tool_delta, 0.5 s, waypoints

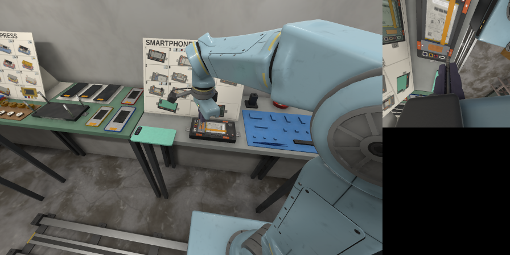R 35 325 367, 1 100 0, 33 -1 -95, 7. Base. Head 8 46. Camera 426, 0 72 70, 100 0 0

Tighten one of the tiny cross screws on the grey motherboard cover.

R497502500502500385494 B500500500
